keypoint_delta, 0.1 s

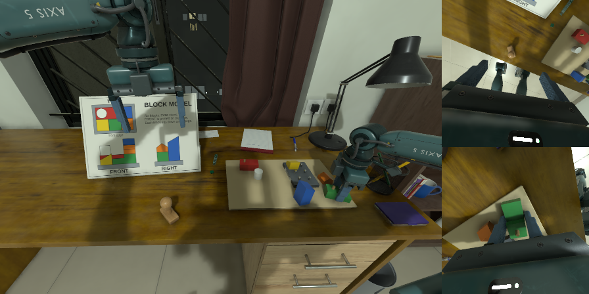R 378 431 381, 1 100 0, -29 0 -96, 38. L -149 173 353, 0 100 0, 98 0 22, 110. Base. Camera 1209, 0 56 83, 100 0 0

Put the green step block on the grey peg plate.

R500500500496500488504500512 B500500500
